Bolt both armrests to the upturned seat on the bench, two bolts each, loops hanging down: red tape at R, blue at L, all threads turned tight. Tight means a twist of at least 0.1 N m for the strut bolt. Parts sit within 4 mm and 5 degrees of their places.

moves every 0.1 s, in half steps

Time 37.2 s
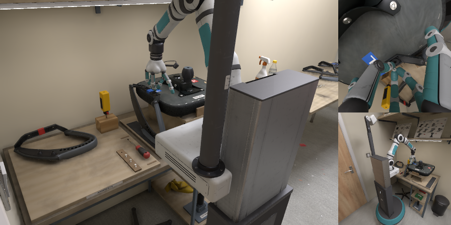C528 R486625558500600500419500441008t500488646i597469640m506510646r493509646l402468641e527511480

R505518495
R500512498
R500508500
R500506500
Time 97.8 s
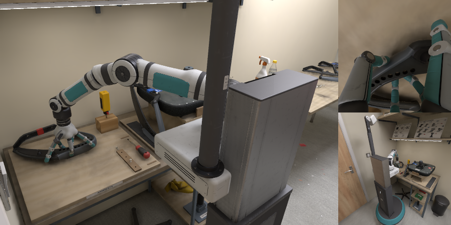C528 R384686505500600499443501582044t500469645i607466634m512529644r486522642l394465635e467573472

Ri494502505m497475491r509482491l506502505
Ri494502504m498475491r508482491l506502504
Ri494502504r507481490l505502503
Ri494502504m498475490l503501502
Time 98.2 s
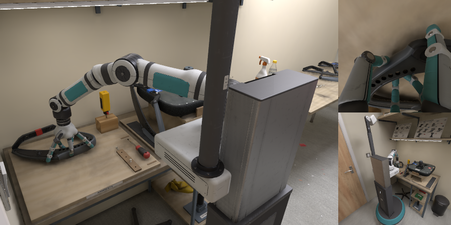C528 R384686505500600499443500582043t500468645i600468640m513528644r487522643l401468640e467573472

Ri493502504m498475490r506481490l505502503
hold
R504494499m499475490r505480490l504501502
Ri497501501r504480490l503501502
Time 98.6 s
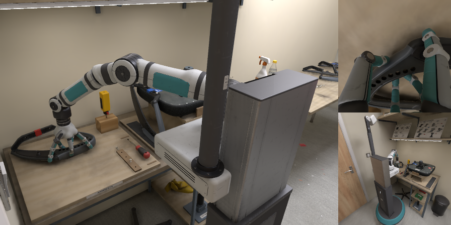C528 R384686505500600499443500582043t500468645i593470643m514528644r488522643l405469643e467573472

Ri497501501m499475490l503501501
hold
R502494500t500530483i498501501m500475490r503480490
R502484498l503501501
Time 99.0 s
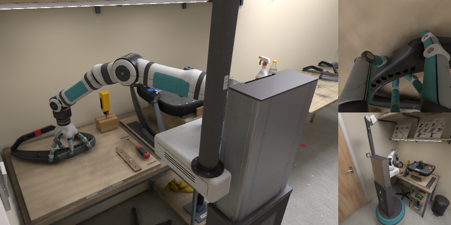C528 R384686505500600499443501582043t500468645i590471644m514527644r488522643l408470644e467573472

R507474497500498500500
R517464489500492500500t500529485m501475491r502479490
R531460480502486500500
R547464469502476502500t500530483r501478489
